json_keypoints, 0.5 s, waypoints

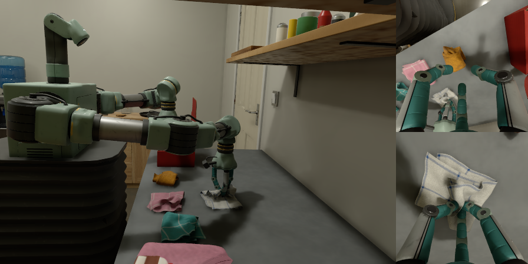R 579 36 33, -1 0 -100, -4 100 0, 1, tips 0 -14 147, 5 2 148, -5 2 148. L 369 211 159, 0 0 -100, -8 100 0, 40, tips 0 28 147, 24 -14 147, -24 -14 147. Base. Camera 386 -898 443, 10 98 -20, 100 -9 4
{"right": {"points": [580.5, 35.5, 153.0, 579.7, 25.7, 33.0, 578.8, 46.2, 33.1], "thumb": [0.0, -13.9, 147.2], "index": [5.0, 1.9, 148.5], "middle": [-5.1, 2.1, 148.0]}, "left": {"points": [368.8, 210.8, 278.5, 366.4, 240.5, 158.4, 371.5, 180.6, 158.6], "thumb": [0.0, 28.3, 146.6], "index": [24.4, -14.0, 147.0], "middle": [-24.1, -13.8, 146.7]}, "base": [0.0, 0.0, 0.000]}

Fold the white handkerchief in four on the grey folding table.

{"right": {"points": [583.8, 12.0, 147.4, 583.3, -6.2, 27.4, 581.4, 30.9, 27.5], "thumb": [0.0, 4.6, 137.3], "index": [-20.5, -11.4, 129.5], "middle": [18.8, -11.4, 130.2]}, "left": {"points": [368.8, 210.8, 278.5, 366.5, 240.4, 158.4, 371.5, 180.7, 158.6], "thumb": [0.0, 28.3, 146.5], "index": [25.0, -14.1, 146.7], "middle": [-23.9, -13.6, 146.7]}, "base": [-0.1, 0.2, 0.000]}
